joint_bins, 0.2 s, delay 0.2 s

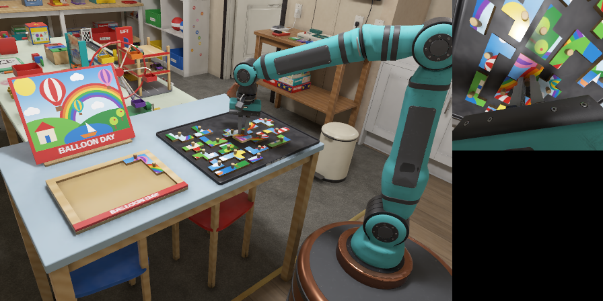R joints -48 -1 115 0 66 69, 432 413 833, 0 0 -100, 36 93 0, 11. Camera -649 838 1422, 82 -28 -50, -29 -96 6

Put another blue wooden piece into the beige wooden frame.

117 135 119 127 129 83 0
